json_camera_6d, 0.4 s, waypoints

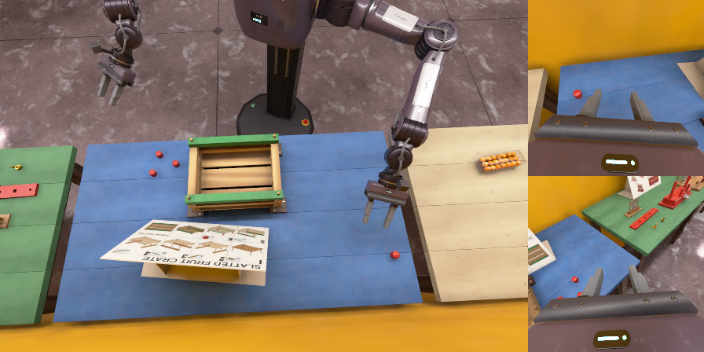R -521 -261 902, -51 80 32, -78 -58 22, 46. L 348 142 844, -21 95 24, -97 -24 10, 52. Base. Camera 975, -1 -35 -94
{"right": {"position": [-0.521, -0.261, 0.902], "rotation": [-0.361, 0.139, -0.922, -0.783, -0.583, 0.218], "gripper": 0.046}, "left": {"position": [0.348, 0.142, 0.844], "rotation": [-0.150, 0.213, -0.965, -0.966, -0.239, 0.098], "gripper": 0.052}, "base": [0.000, 0.000, 0.000]}

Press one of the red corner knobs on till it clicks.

{"right": {"position": [-0.521, -0.261, 0.902], "rotation": [-0.361, 0.138, -0.922, -0.783, -0.583, 0.219], "gripper": 0.046}, "left": {"position": [0.448, 0.239, 0.896], "rotation": [0.023, 0.231, -0.973, -0.999, 0.044, -0.013], "gripper": 0.052}, "base": [0.000, 0.000, 0.000]}
